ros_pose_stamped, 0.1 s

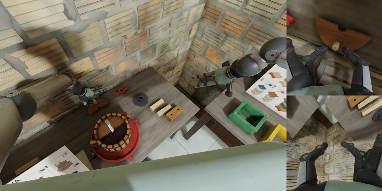R 503 -435 329, 42 -4 -91, 8 100 0, 34, tips 0 -27 145, 23 103 129, 0 25 146, -23 98 133. L 655 264 58, 17 -17 -97, -65 72 -24, 36, tips 0 28 145, 23 -102 129, 0 -25 147, -23 -101 130. Base. Camera 125 -12 872, 54 -8 -84, -15 -99 0
right_pose: {position: {x: 0.5031, y: -0.4355, z: 0.3288}, orientation: {x: 0.039, y: 0.976, z: -0.009, w: 0.214}}
right_gripper: {position: 0.0344}
right_thumb: {thumb_x: 0.0000, thumb_y: -0.0269, thumb_z: 0.1449}
right_index: {index_x: 0.0230, index_y: 0.1027, index_z: 0.1290}
right_middle: {middle_x: 0.0000, middle_y: 0.0252, middle_z: 0.1464}
right_ring: {ring_x: -0.0230, ring_y: 0.0979, ring_z: 0.1333}
left_pose: {position: {x: 0.6552, y: 0.2643, z: 0.0578}, orientation: {x: -0.358, y: 0.926, z: -0.109, w: 0.047}}
left_gripper: {position: 0.0358}
left_thumb: {thumb_x: 0.0000, thumb_y: 0.0282, thumb_z: 0.1452}
left_index: {index_x: 0.0230, index_y: -0.1023, index_z: 0.1292}
left_middle: {middle_x: 0.0000, middle_y: -0.0253, middle_z: 0.1469}
left_ring: {ring_x: -0.0230, ring_y: -0.1013, ring_z: 0.1304}
base: {forward: 0.0000, left: 0.0000, turn_left: 0.000}

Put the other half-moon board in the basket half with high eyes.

right_pose: {position: {x: 0.5029, y: -0.4353, z: 0.3290}, orientation: {x: 0.039, y: 0.976, z: -0.009, w: 0.214}}
right_gripper: {position: 0.0348}
right_thumb: {thumb_x: 0.0000, thumb_y: -0.0268, thumb_z: 0.1450}
right_index: {index_x: 0.0230, index_y: 0.1026, index_z: 0.1291}
right_middle: {middle_x: 0.0000, middle_y: 0.0253, middle_z: 0.1463}
right_ring: {ring_x: -0.0230, ring_y: 0.1025, ring_z: 0.1286}
left_pose: {position: {x: 0.6553, y: 0.2640, z: 0.0445}, orientation: {x: -0.358, y: 0.926, z: -0.109, w: 0.049}}
left_gripper: {position: 0.0249}
left_thumb: {thumb_x: 0.0000, thumb_y: 0.0222, thumb_z: 0.1452}
left_index: {index_x: 0.0230, index_y: -0.1023, index_z: 0.1291}
left_middle: {middle_x: 0.0000, middle_y: -0.0193, middle_z: 0.1469}
left_ring: {ring_x: -0.0230, ring_y: -0.1025, ring_z: 0.1292}
base: {forward: 0.0001, left: -0.0002, turn_left: 0.000}
